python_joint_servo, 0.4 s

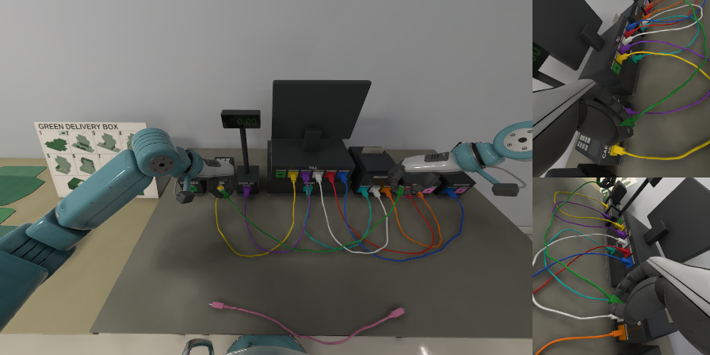R joints 57 77 -49 99 104 -63 -41, 471 -380 140, 3 -2 -100, 59 81 0, 11, tips 15 34 124, 20 59 125, 4 60 125. L joints 54 38 -45 118 56 -81 11, 471 117 125, 3 3 -100, -67 74 0, 11, tips 14 -34 124, 20 -59 125, 3 -60 125. Torso joints 313. Base. Head 0 46. Camera 147 0 520, 70 0 -72, 0 -100 0
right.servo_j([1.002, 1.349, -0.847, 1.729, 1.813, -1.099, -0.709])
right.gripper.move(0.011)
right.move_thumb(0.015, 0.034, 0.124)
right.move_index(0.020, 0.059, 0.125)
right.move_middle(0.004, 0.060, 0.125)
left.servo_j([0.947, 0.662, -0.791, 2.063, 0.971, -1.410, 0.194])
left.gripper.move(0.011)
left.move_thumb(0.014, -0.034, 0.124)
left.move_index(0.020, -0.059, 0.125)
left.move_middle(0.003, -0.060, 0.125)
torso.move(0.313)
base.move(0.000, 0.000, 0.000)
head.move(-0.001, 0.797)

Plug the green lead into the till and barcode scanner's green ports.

right.servo_j([1.103, 1.146, -0.902, 1.841, 1.684, -1.166, -0.567])
right.gripper.move(0.000)
right.move_thumb(0.017, 0.052, 0.117)
right.move_index(0.020, 0.047, 0.121)
right.move_middle(0.004, 0.053, 0.122)
left.servo_j([0.905, 0.800, -0.730, 1.952, 1.246, -1.296, -0.233])
left.gripper.move(0.000)
left.move_thumb(0.015, -0.053, 0.117)
left.move_index(0.020, -0.046, 0.120)
left.move_middle(0.004, -0.054, 0.122)
head.move(0.001, 0.797)
